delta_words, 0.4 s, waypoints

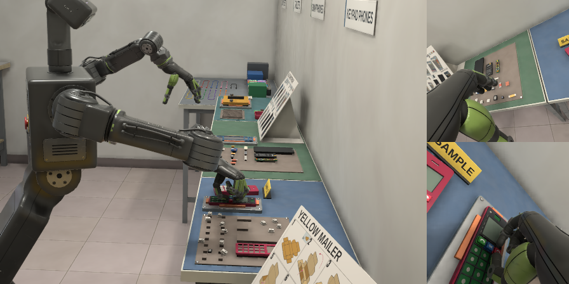R 69 604 1663, 2 98 -18, 99 -4 -9, 3, tips 18 33 106, 19 61 108, 7 43 69, -10 41 61, -22 40 55. L -101 361 2014, 0 100 0, -95 0 -31, 96, tips 15 12 123, 21 -106 124, 4 -106 125, -13 -107 122, -28 -104 102. Base. Camera 1505, 1 24 97, 100 -3 0

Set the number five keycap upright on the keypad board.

R left 1 up 16 near 5 tipaway 0 open 4t500497500i499503500m500500504r500500503l501500503 L right 0 tipaway 0 B500500500
